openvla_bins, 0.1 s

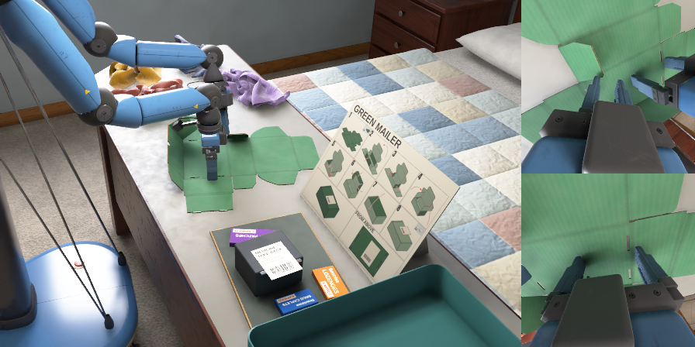R -142 -22 1804, 0 82 57, 12 56 -82, 94. L -118 -127 1891, 13 97 22, -42 25 -87, 29. Base. Camera 1022, 1 -82 -57

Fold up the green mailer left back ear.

128 128 128 128 128 128 255 119 132 125 134 162 141 168 128 128 128
